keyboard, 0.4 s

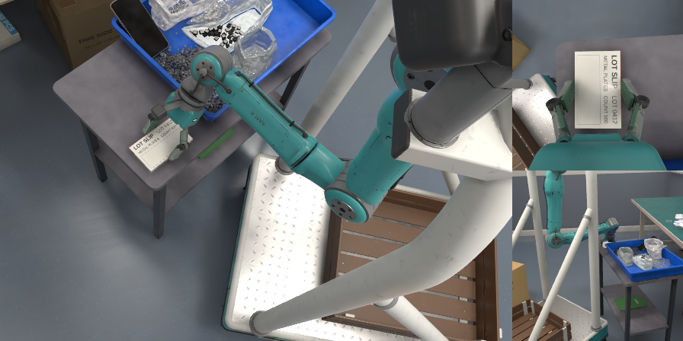R -21 1056 473, -41 81 -42, -72 0 70, 75. Camera 1726, 18 91 36, 98 -19 0

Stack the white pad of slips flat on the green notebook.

> d1 r13 s1 x15
